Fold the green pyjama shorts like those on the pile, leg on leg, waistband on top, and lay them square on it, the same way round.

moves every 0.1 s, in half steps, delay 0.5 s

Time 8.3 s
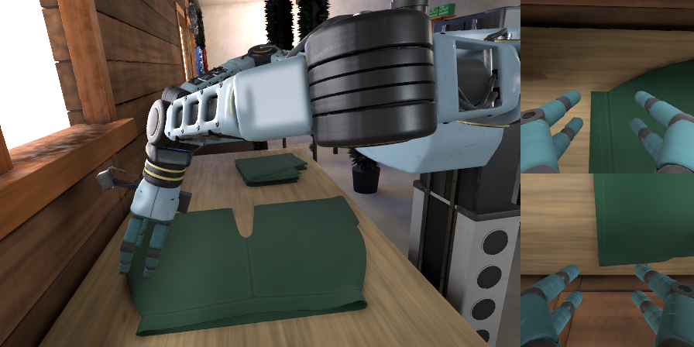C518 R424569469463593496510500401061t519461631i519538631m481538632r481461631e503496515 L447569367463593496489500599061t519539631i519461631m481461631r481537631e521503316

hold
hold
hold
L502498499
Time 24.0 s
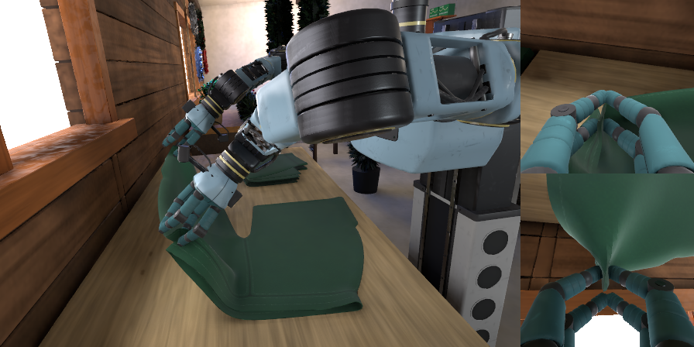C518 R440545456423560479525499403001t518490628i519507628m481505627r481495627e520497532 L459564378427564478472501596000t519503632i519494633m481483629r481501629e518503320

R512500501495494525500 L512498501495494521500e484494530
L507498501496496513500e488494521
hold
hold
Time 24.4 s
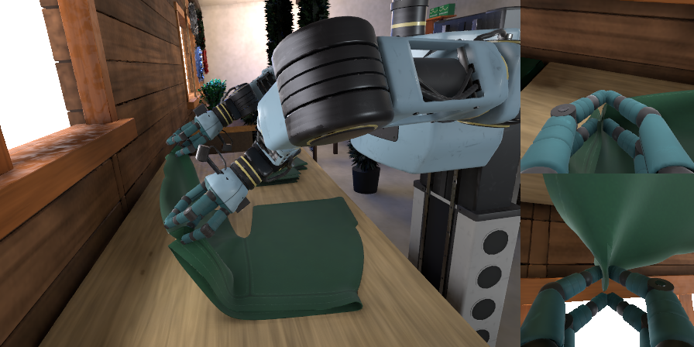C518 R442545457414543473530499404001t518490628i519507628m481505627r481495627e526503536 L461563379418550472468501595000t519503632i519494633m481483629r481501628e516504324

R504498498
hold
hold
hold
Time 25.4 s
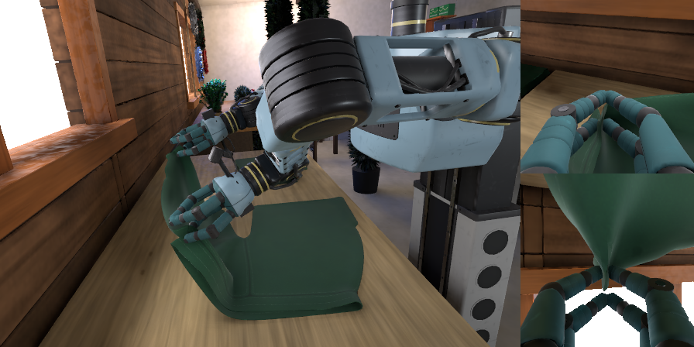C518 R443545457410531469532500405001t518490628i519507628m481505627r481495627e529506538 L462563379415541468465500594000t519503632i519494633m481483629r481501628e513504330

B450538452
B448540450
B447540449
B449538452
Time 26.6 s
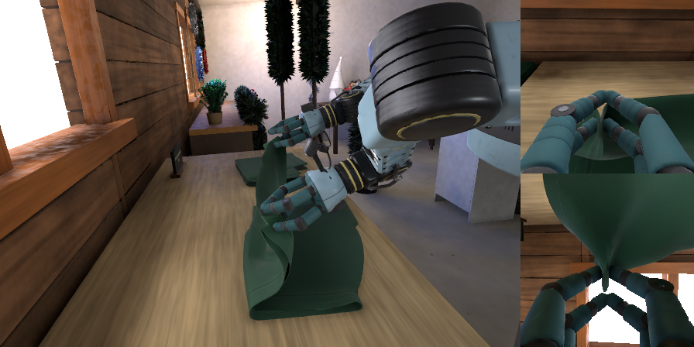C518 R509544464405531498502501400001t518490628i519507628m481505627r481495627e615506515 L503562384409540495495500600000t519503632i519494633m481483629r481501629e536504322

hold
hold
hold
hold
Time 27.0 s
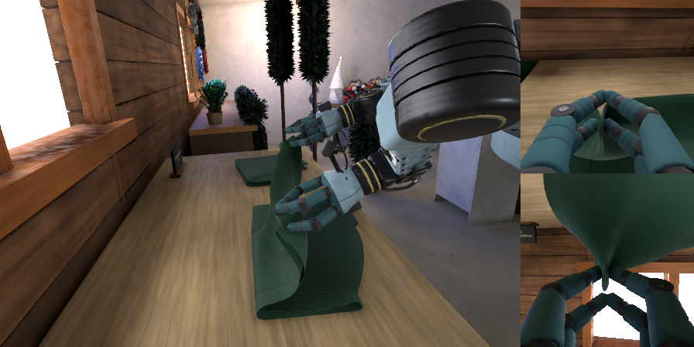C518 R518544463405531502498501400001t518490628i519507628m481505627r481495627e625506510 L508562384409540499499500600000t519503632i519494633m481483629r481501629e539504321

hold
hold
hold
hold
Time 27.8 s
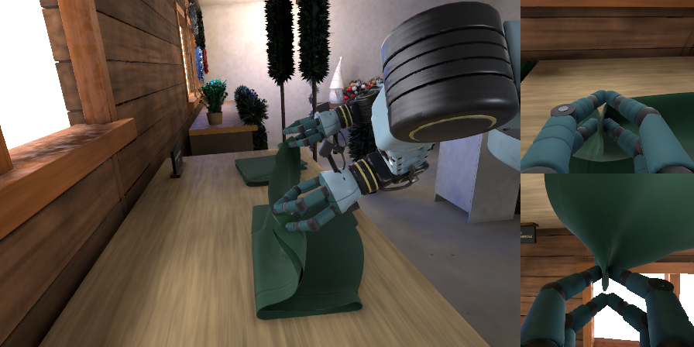C518 R517545464405531502498500400001t518490628i519507628m481505627r481495627e625506510 L508563384409541499499500600000t519503632i519494633m481483629r481501629e538504321

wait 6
R511504499501500502500 L508502498501500502500
R520510499500500504500 L514506497500498504500e499496521
R528518502499500507500 L521510498e500496531
R534522501500498509500 L524512499499496507500e499496538
R537526502501498511500 L527516500499496507500e499502538
R539532503501498511500 L529520499500496509500e500504545
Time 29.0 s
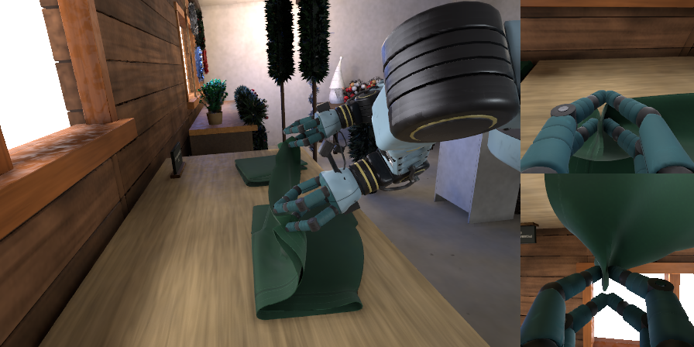C518 R517545464405531502498500400001t518490628i519507628m481505627r481495627e625506510 L508563384409540499499500600000t519503632i519494633m481483629r481501629e538504321

R542536504499498512500 L530524498500496509500e502504553
R544540503500498513500e530520496 L533526499500496509500e502502557
R545544504500498513500e526520498 L533528499498496510500e506504562
R544548503500498513500e521520498 L533530499499496512500e506506566
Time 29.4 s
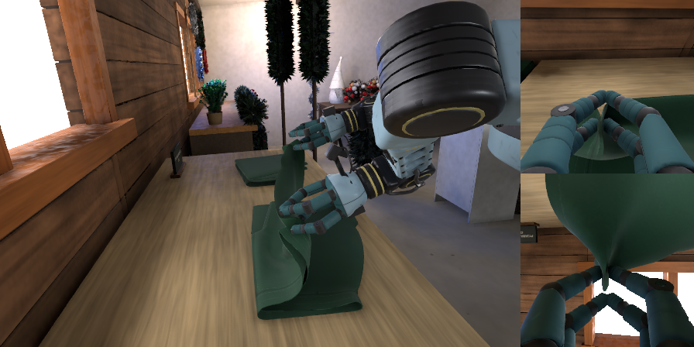C518 R521547464404527502498500400001t518490628i519507628m481505627r481495627e628508511 L511564385407538498497500600000t519503632i519494633m481483629r481501629e538503324

R542548504501498515500e513518498 L530530498499494512500e510508569
R541550502501498515500 L530532498499494512500e513512567
R539552503501498515500 L528534497500494509500e518516567
R537552502500498513500 L526534498500494509500e519516564
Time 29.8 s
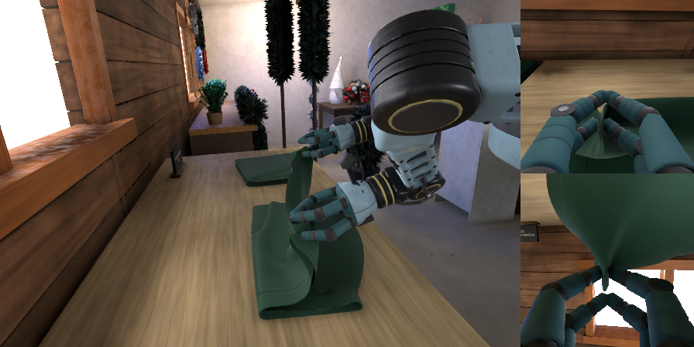C518 R527553465402521501499500400001t518490628i519507628m481505627r481495627e633511511 L515568385406533496496500600000t519503632i519494633m481483629r481501629e538503332

R532550502500498513500e483520497 L523532497500494509500e518518558
R530548501499498512500 L521530498498496510500
R525546501499498512500 L519530497500496509500
R522542500499500512500 L517528498499496507500
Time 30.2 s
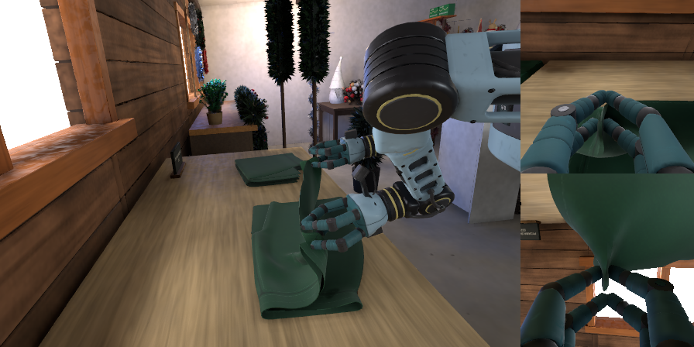C518 R534561466401513500500500400001t518490628i519507628m481505627r481495627e636514510 L520573385404527493493500600000t519503632i519494633m481483629r481501629e540505343

R518536500500500509500 L514524497499496507500e513528525
R516532501501500506500 L512520496e512516523
R512522501 L510512497
L505506497
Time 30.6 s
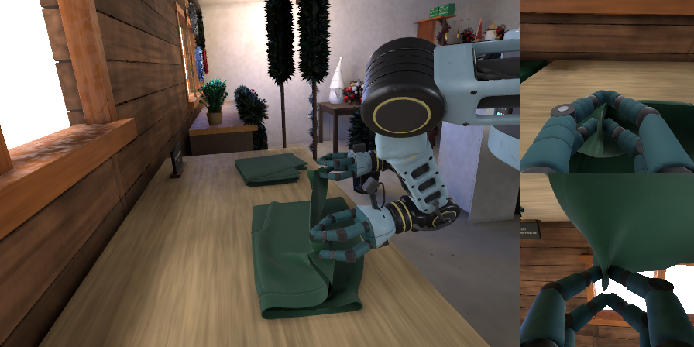C518 R539569467400506499501500400001t518490628i519507628m481505627r481495627e634517510 L524578385403522490490500600000t519503632i519494633m481483629r481501629e543508352

L504502498501500502500
hold
hold
hold
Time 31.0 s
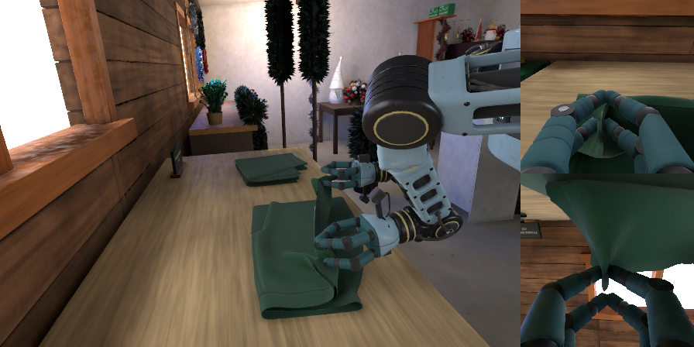C518 R541575467400501499501500400001t518490628i519507628m481505627r481495627e630520510 L525582385402518489488500599000t519503632i519494633m481483629r481501629e545513356

hold
L501500497
L500502496
hold
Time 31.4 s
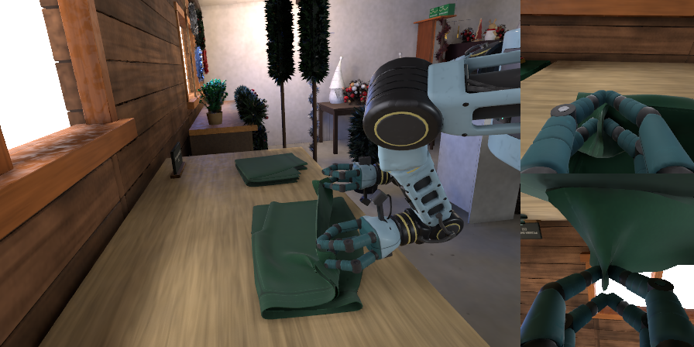C518 R542576467400501499501500400001t518490628i519507628m481505627r481495627e629521509 L526583385402517489488500599000t519503632i519494633m481483629r481501629e546513357

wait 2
R499492498 L499496498499500498500
R494484496 L496490497
R485468496 L492482497501500497500
R478456496 L489474496501500497500
R470442493499500498500 L482466496
R462432492 L478460496499500498500
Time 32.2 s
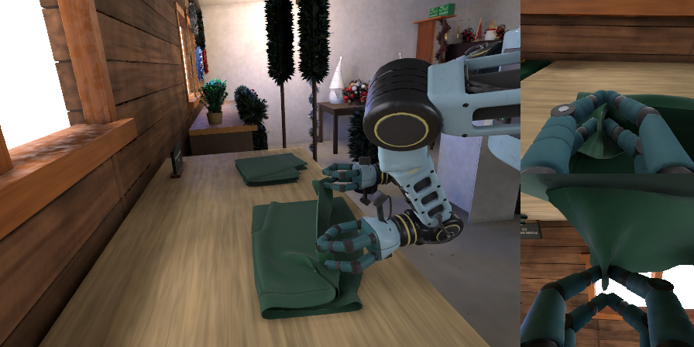C518 R542576467400501499501500400001t518490628i519507628m481505627r481495627e630521509 L526583384402517489488500599000t519503632i519494633m481483629r481501629e546514357

R455424491501500497500 L473456496499498498500
R451420491 L471452496501498497500e497442486
R446418491 L466452495e503434492
R443418488 L464452496501500497500e503434487
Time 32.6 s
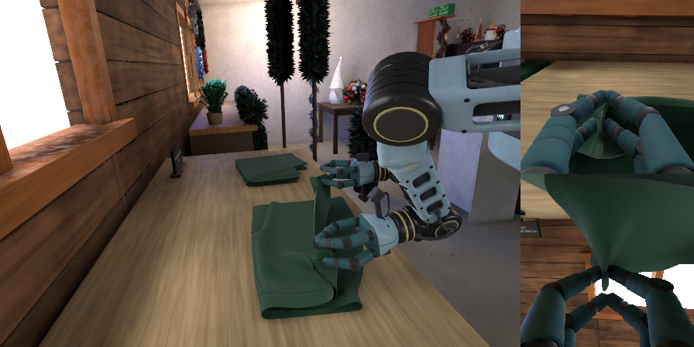C518 R540572467400501499501500400001t518490628i519507628m481505627r481495627e631520510 L525581384402519489488500599000t519503632i519494633m481483629r481501629e545511356

R439424490499500498500 L462454495e503442483
R438430488 L459458494
R436438489500500496500 L458462492501500497500
R439444490 L459466494
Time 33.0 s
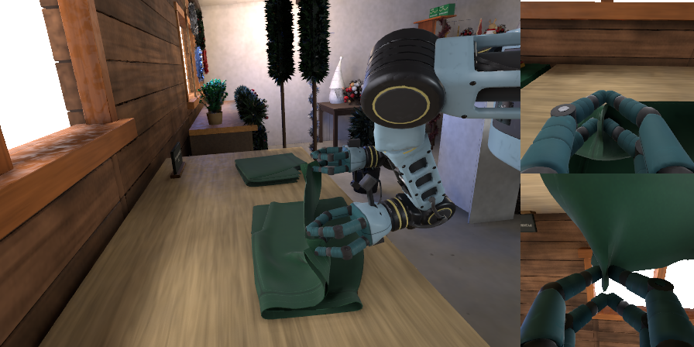C518 R533562466400502499501500400001t518490628i519507628m481505627r481495627e633517510 L521575384403520488488500599000t519503632i519494633m481483629r481501629e544504353

R442454491500500496500 L462472495501500497500
R445464492 L463478494
R450472494501500497500 L466482495
R454482494501500497500 L470486495499500498500
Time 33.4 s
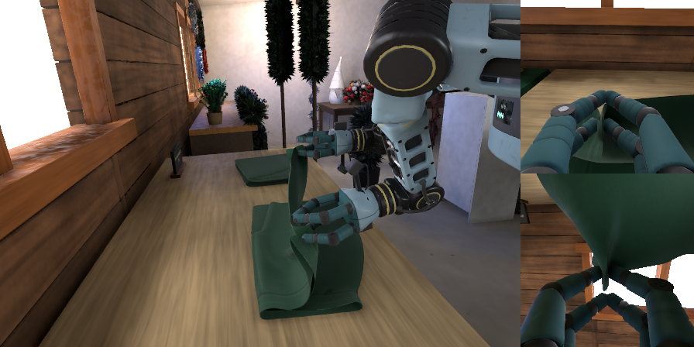C518 R523550465400503499501500400001t518490628i519507628m481505627r481495627e630515510 L514568384403521488488500599000t519503632i519494633m481483629r481501629e544494351

R463490494500500496500 L477492494
R473500496 L484496495501500497500
R482508496 L493504495
R492516497501500502500 L501508497500500500500
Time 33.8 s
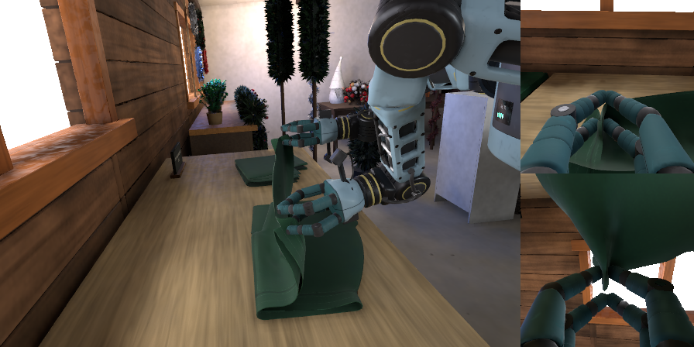C518 R513542464400505499501500400001t518490628i519507628m481505627r481495627e624513510 L508563383403523488488500599000t519503632i519494633m481483629r481501629e544489347

R504524498 L508514498
R512532501502500504500 L513516500499500503500
R521538501 L520520499
R527544500500500504500 L526524498
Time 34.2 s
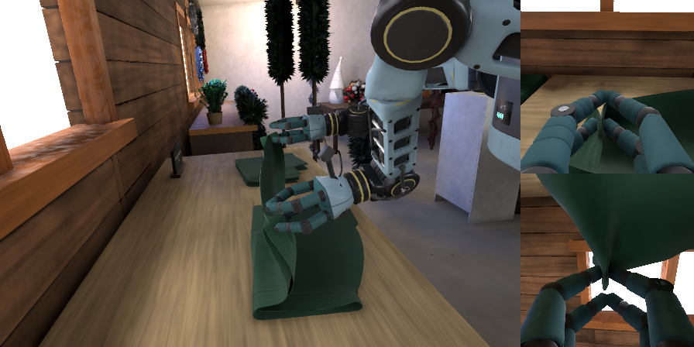C518 R506541463400507499501500400001t518490628i519507628m481505627r481495627e618513509 L503562383404524488488500599000t519503632i519494633m481483629r481501629e544487345

R533548499 L531528500501500502500
R537552502500500504500 L534530501500500504500
R541554502 L536532500
R542556504500500504500 L536534500
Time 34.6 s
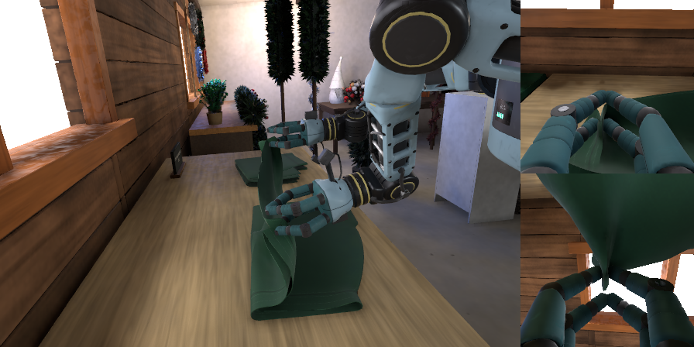C518 R505544463400507499501500400001t518490628i519507628m481505627r481495627e617514509 L504563383404524488488500599000t519503632i519494633m481483629r481501629e544489345

R544558503 L538536499
R544558503 L536536500
R544556503501500502500 L535536498501500502500
R542554504502500504500 L532536497
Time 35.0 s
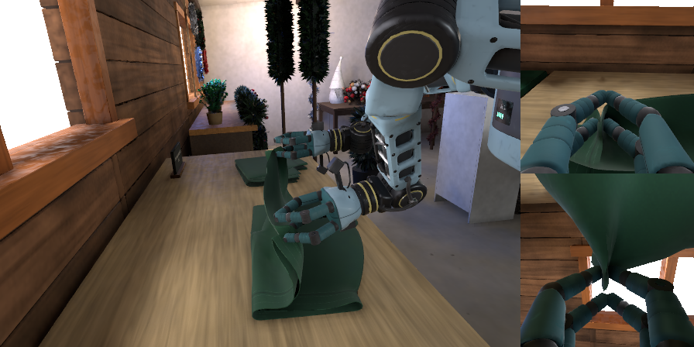C518 R510551463400505499501500400001t518490628i519507628m481505627r481495627e619517509 L508568383403523488488500599000t519503632i519494633m481483629r481501629e543493348

R538550504 L530534498499500503500
R535546503499500503500 L528532497
R530540501499500503500 L524528499
R527534500499500503500 L521524496
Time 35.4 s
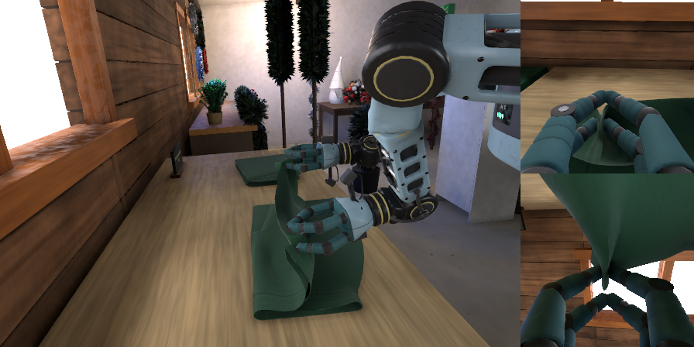C518 R516561464400503499501500400001t518490628i519507628m481505627r481495627e621520509 L513573383403521488488500599000t519503632i519494633m481483629r481501629e544499352

R520524499 L514516497
R513518500501500502500 L512512496
R509508500 L506506499501500502500
hold
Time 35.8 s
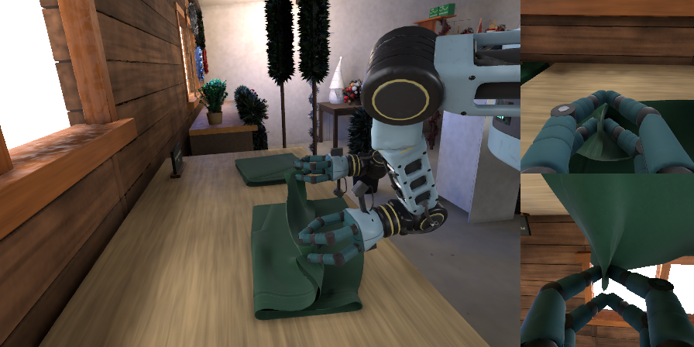C518 R522569465400501499501500400001t518490628i519507628m481505627r481495627e622523508 L518579383403520488488500599000t519503632i519494633m481483629r481501629e544505355

hold
hold
hold
R499494498 L501496497
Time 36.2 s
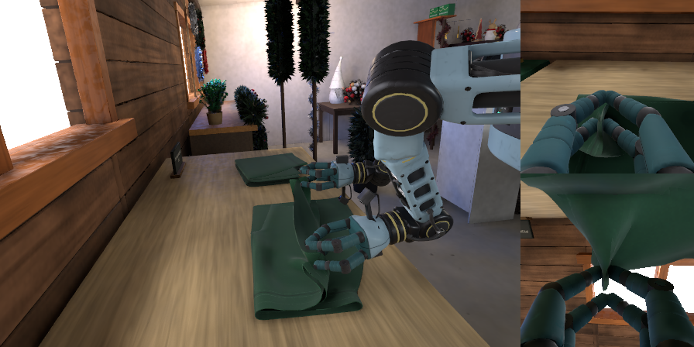C518 R526574466400500498502500400001t518490628i519507628m481505627r481495627e622525508 L521582383403520488488500599000t519503632i519494633m481483629r481501629e545509357

R499488498 L499492498
R496478497 L496486497
R494468496 L495480498
R488456495 L490472498
R484446495 L487466497
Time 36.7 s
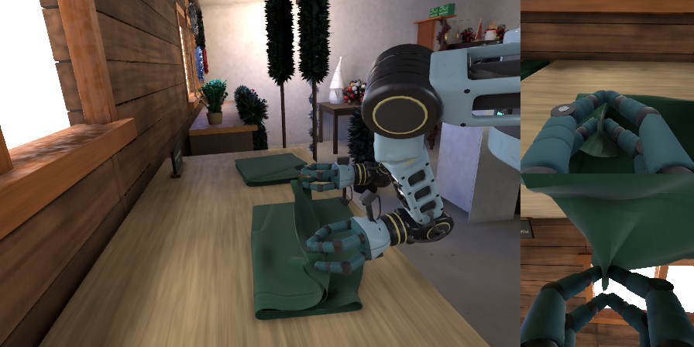C518 R526574466400500498502500400001t518490628i519507628m481505627r481495627e622525508 L521583383403519488488500599000t519503632i519494633m481483629r481501629e545509357

R479438495e503476505 L483462497
R475434495 L480458496
R470428493 L476456496
R462424492 L471454496
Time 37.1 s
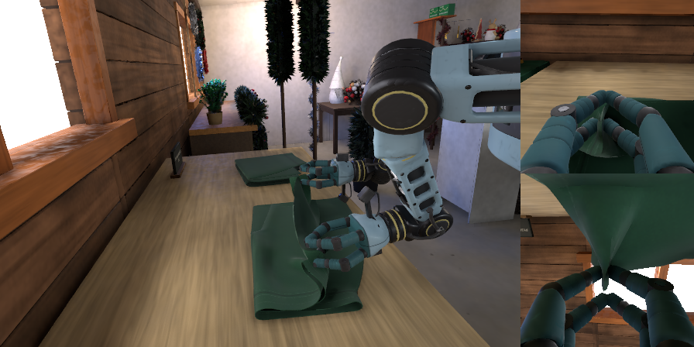C518 R526571466400500499501500400001t518490628i519507628m481505627r481495627e623524508 L520580383403519488488500599000t519503632i519494633m481483629r481501629e545508357

R453422492 L469452496
R445422489 L465452497
R438424488 L462454496
R432426489 L458456496500502500500
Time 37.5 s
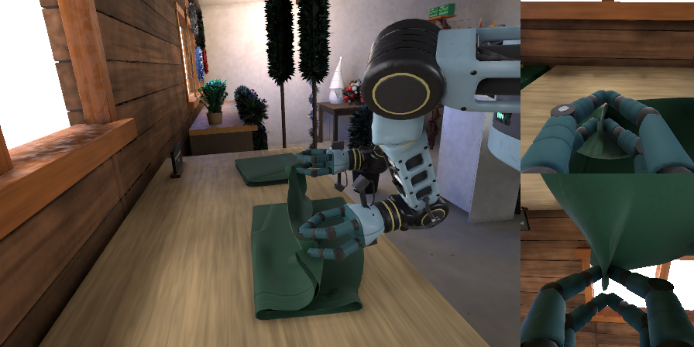C518 R522562465400500499501500400001t518490628i519507628m481505627r481495627e624521509 L517575383403519488488500599000t519503632i519494633m481483629r481501629e544503354

R427430488 L455460496
R422432488 L454462494
R419438487e436482485 L454464494500502500500
R418442488 L454468494
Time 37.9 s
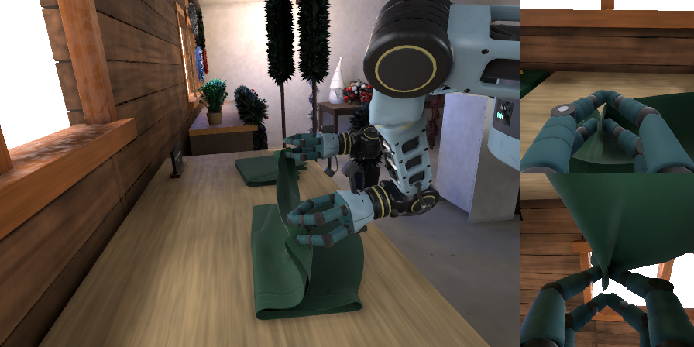C518 R514550464400500498502500400001t518490628i519507628m481505627r481495627e623518509 L512567383403519488488500599000t519503632i519494633m481483629r481501629e544495351

R422448488 L457472495500504500500
R427454488 L460476496
R436462489 L464480496
R445468492 L470482495501502497500
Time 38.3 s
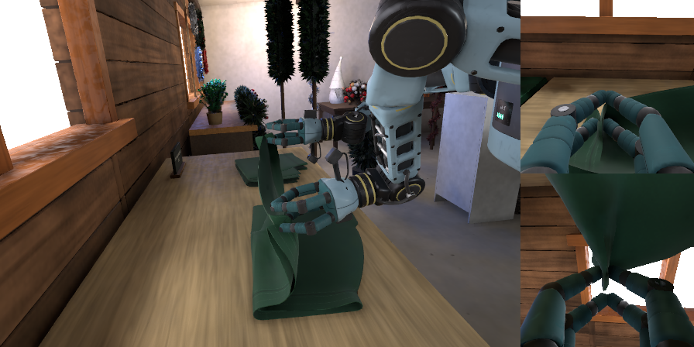C518 R502540463400500498502500400001t518490628i519507628m481505627r481495627e616516508 L505561383403520489489500599000t519503632i519494633m481483629r481501629e544489346

R459476494 L478486496
R470484495 L485490496
L492494497500502500500
hold
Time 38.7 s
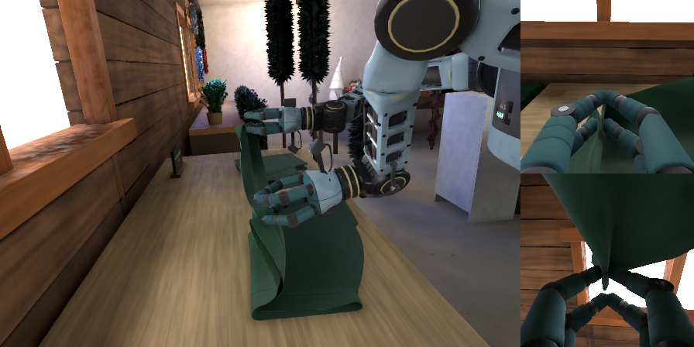C518 R489532461400500498502500400001t518490628i519507628m481505627r481495627e606513506 L497557382402520490490500600000t519503632i519494633m481483629r481501629e544485343

hold
hold
hold
hold
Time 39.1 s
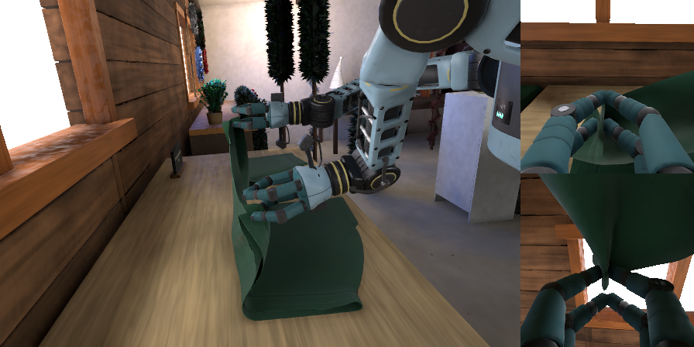C518 R482528460400500498502500400001t518490628i519507628m481505627r481495627e600512503 L494555382403521491491500600000t519503632i519494633m481483629r481501629e544483340

hold
R502498495
hold
hold
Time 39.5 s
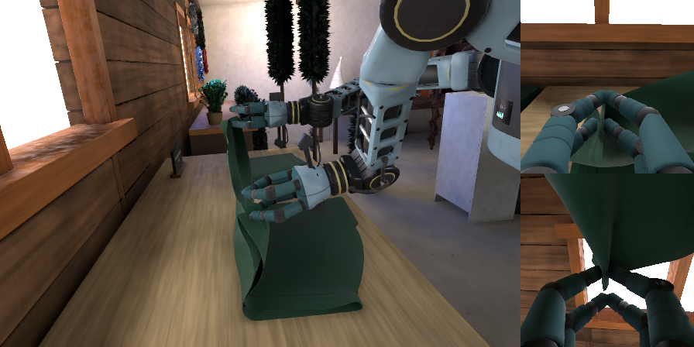C518 R482528460400500498502500400001t518490628i519507628m481505627r481495627e599512503 L493555382403521492492500600000t519503632i519494633m481483629r481501629e544483340

hold
R502498499
hold
hold
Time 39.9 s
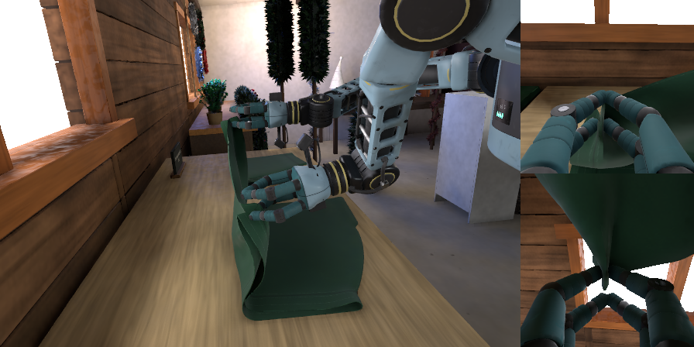C518 R482528460400500498502500400001t518490628i519507628m481505627r481495627e599512503 L493555382403521492492500600000t519503632i519494633m481483629r481501629e544483340

hold
hold
hold
hold
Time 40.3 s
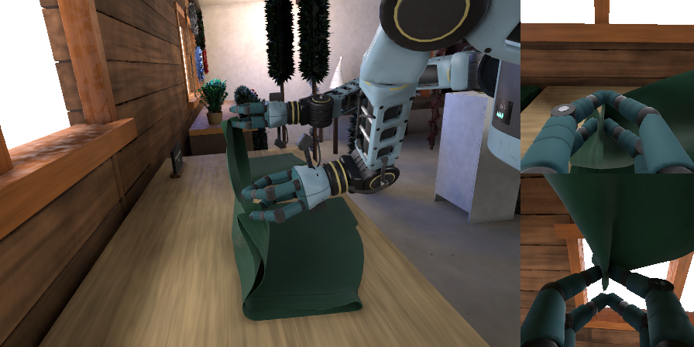C518 R482528460400500498502500400001t518490628i519507628m481505627r481495627e599512502 L493555382403521492492500600000t519503632i519494633m481483629r481501629e544483340

hold
hold
hold
hold
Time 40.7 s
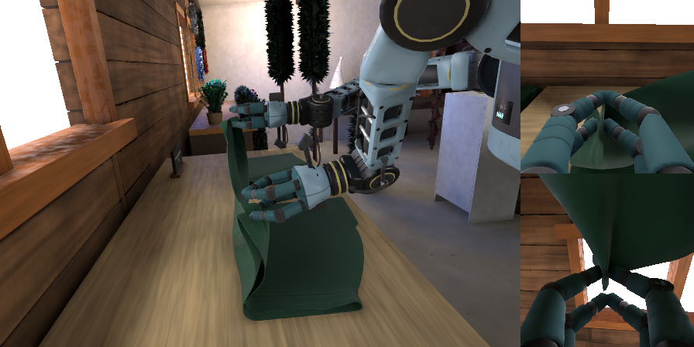C518 R482528460400500498502500400001t518490628i519507628m481505627r481495627e599512502 L493555382403521492492500600000t519503632i519494633m481483629r481501629e544483340

hold
hold
hold
L504500498
R503502496 L504502498
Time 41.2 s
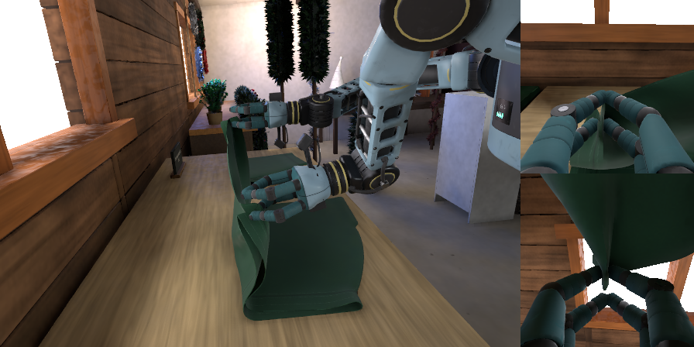C518 R482528460400500498502500400001t518490628i519507628m481505627r481495627e599512502 L493555382403521492492500600000t519503632i519494633m481483629r481501629e544483340

R502508499 L504506498
R504518500 L505510497
R505528502 L505516497
R508536503e499514498 L509520496
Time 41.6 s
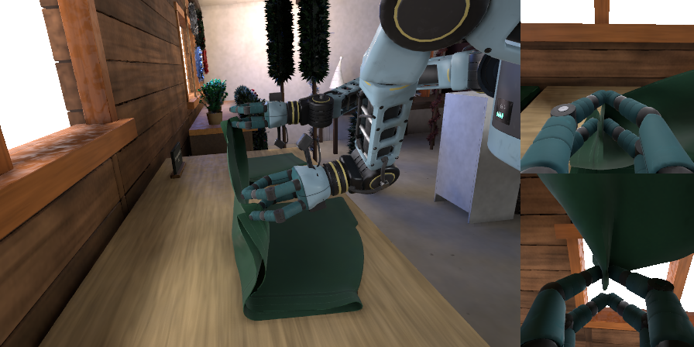C518 R482528460400500498502500400001t518490628i519507628m481505627r481495627e599512502 L493555382403521492492500600000t519503632i519494633m481483629r481501629e544483340

R513538503498502501500e499514498 L512522496
R517538503 L514522497
R523538502 L517522498
R529534504500500500500 L520520499502498499500
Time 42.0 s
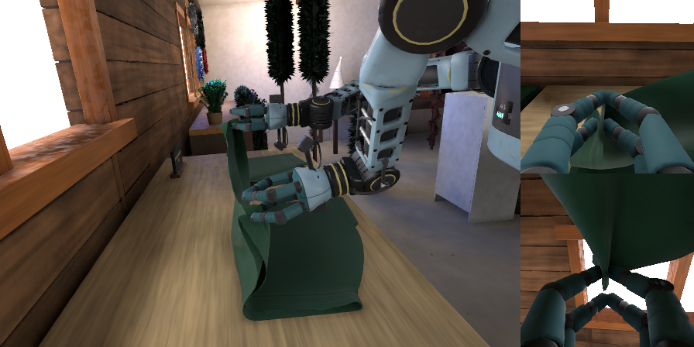C518 R482530460400500498502500400001t518490628i519507628m481505627r481495627e599513502 L494556382403521492492500600000t519503632i519494633m481483629r481501629e544483340

R533532504 L524520499
R538532505 L527518500
R542530504 L529518499500498500500
R547530504 L529518499
